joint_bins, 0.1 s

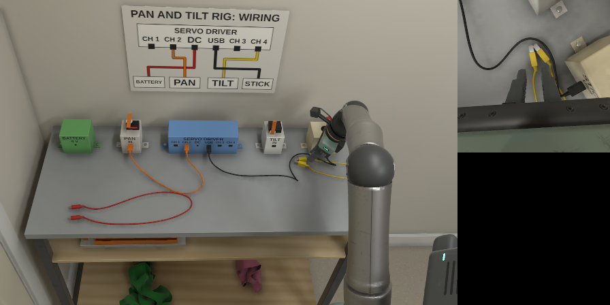R joints 32 25 -29 98 37 59 -91, 408 -398 65, 33 8 -94, 22 -98 -1, 22. Torso joints 342. Camera 88 599 1154, 36 -57 -74, -80 -60 7

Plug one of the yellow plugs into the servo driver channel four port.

129 130 130 128 129 127 125 38 128
